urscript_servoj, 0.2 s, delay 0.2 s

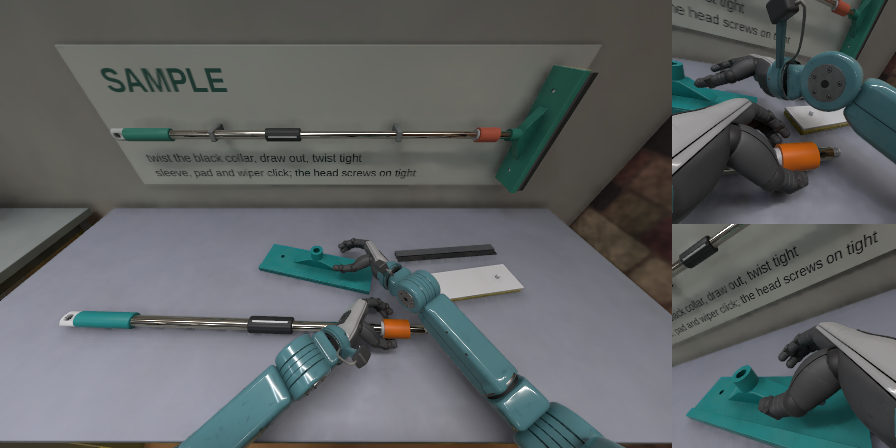R joints 27 17 -34 97 27 -31 73, 567 -13 61, 22 88 -41, 97 -24 0, 57, tips 15 11 124, 22 83 126, 4 83 125. L joints 14 10 -51 113 2 -46 77, 390 -116 34, 0 -82 -57, -100 0 0, 54, tips 15 -13 125, 22 -81 126, 4 -81 126. Torso joints 270. Base. Head 0 41. Camera 167 0 532, 75 0 -66, 0 -100 0
servoj([0.4646, 0.3038, -0.5886, 1.6967, 0.4656, -0.5428, 1.2670]) # right
rq_move(102) # right
set_thumb([0.015, 0.011, 0.124]) # right
set_index([0.022, 0.083, 0.126]) # right
set_middle([0.004, 0.083, 0.125]) # right
servoj([0.2503, 0.1737, -0.8878, 1.9790, 0.0405, -0.8061, 1.3378]) # left
rq_move(112) # left
set_thumb([0.015, -0.013, 0.125]) # left
set_index([0.022, -0.081, 0.126]) # left
set_middle([0.004, -0.081, 0.126]) # left
set_torso([0.270])
set_base([0.000, 0.000, 0.0000])
set_head([0.0012, 0.7202])

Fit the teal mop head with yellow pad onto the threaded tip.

servoj([0.4630, 0.3034, -0.5870, 1.6983, 0.4637, -0.5440, 1.2675]) # right
rq_move(101) # right
set_thumb([0.016, 0.010, 0.124]) # right
set_index([0.021, 0.082, 0.126]) # right
set_middle([0.004, 0.083, 0.126]) # right
servoj([0.2446, 0.1634, -0.8877, 1.9729, 0.0313, -0.8004, 1.3411]) # left
rq_move(113) # left
set_index([0.021, -0.081, 0.126]) # left
set_middle([0.004, -0.081, 0.125]) # left
